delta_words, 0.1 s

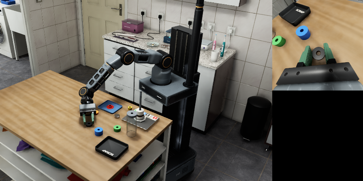R -252 970 1343, 18 50 -85, -98 1 -20, 36. Base. Camera 1001, 1 49 87, 100 -3 0

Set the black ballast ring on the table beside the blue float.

R right 1 down 7 tipaway 0 open 23 B500500500
